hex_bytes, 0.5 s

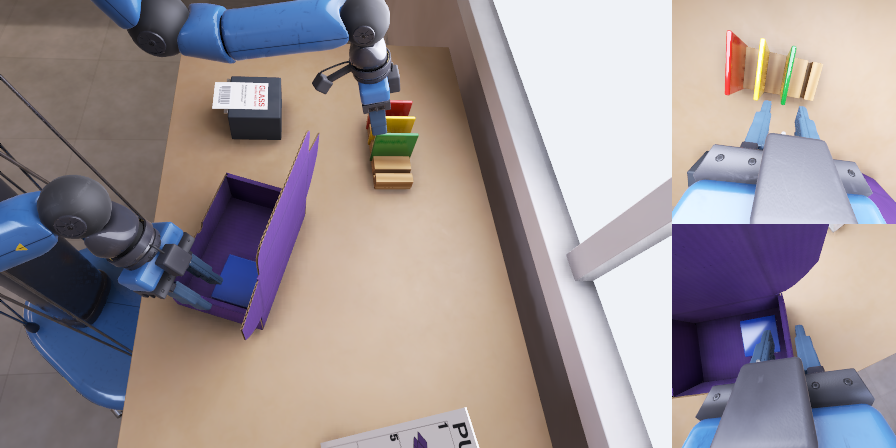R -146 642 221, 55 82 -16, -27 0 -96, 32. L 135 630 574, 26 97 1, 7 -1 -100, 36. Base. Camera 769, 7 88 47, 100 -8 0

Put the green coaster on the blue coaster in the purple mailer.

800800800800800800A8AA0381189B8008008009D4800800800
